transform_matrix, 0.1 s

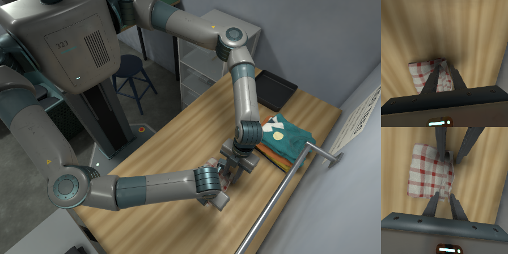R 729 -1 819, 3 17 -98, 100 0 3, 36. L 730 118 819, 4 -17 -98, 100 1 4, 36. Base. Camera 823 -219 1608, -39 42 -82, 74 67 0
right matrix: -0.004 1.000 0.028 0.729 0.985 -0.001 0.173 -0.001 0.173 0.028 -0.985 0.819; gripper: 0.036
left matrix: -0.001 0.999 0.042 0.730 0.985 0.008 -0.172 0.118 -0.172 0.041 -0.984 0.819; gripper: 0.036
base: 0.000 0.000 0.000

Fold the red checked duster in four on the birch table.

right matrix: -0.004 1.000 0.028 0.730 0.985 -0.001 0.172 -0.001 0.172 0.028 -0.985 0.814; gripper: 0.043
left matrix: -0.002 0.999 0.035 0.731 0.986 0.008 -0.166 0.117 -0.167 0.034 -0.985 0.816; gripper: 0.040
base: 0.000 0.000 -0.001
